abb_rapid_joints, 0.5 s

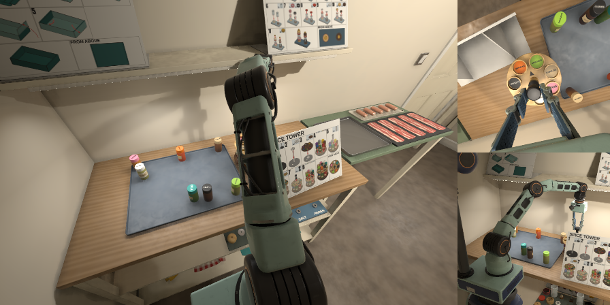R joints 9 51 -32 56 25 79 150, 612 -256 1098, 0 0 -100, 9 100 0, 32. Torso joints 435. Base. Head -20 43. Camera -2 106 1577, 69 -25 -68, -35 -94 0
MoveAbsJ [8.6,50.7,-32.3,56.3,24.6,78.9,149.8], vmax, fine, tool0;
g_MoveTo 32.1;
Set_torso [434.5];
Set_base [0.0,0.0,0.0];
Set_head [-20.3,42.7];

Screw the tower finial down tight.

MoveAbsJ [11.2,49.4,-26.1,56.6,19.7,77.7,119.4], vmax, fine, tool0;
g_MoveTo 44.2;
Set_base [-0.1,0.1,0.0];
Set_head [-20.2,42.7];
